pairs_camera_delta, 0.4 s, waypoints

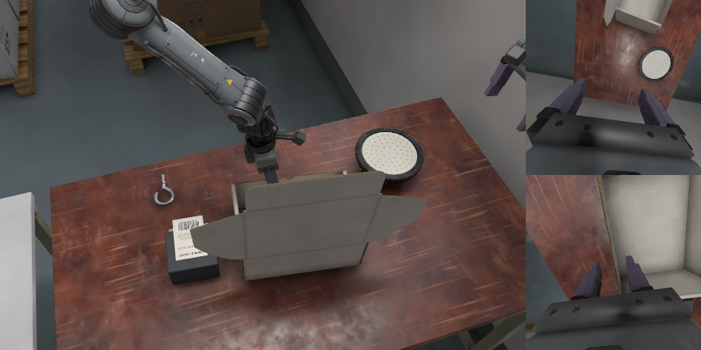R 21 -5 1187, 18 56 81, 15 80 -58, 44. L 475 -132 906, -14 67 73, -29 -73 62, 94. Base. Camera 1102, 0 -59 -81

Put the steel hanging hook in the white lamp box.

R: position x=-38 y=-3 z=-29 rotation rx=-3.7 ry=+7.2 rz=+8.5 grip=+15 | L: position x=+0 y=+0 z=+0
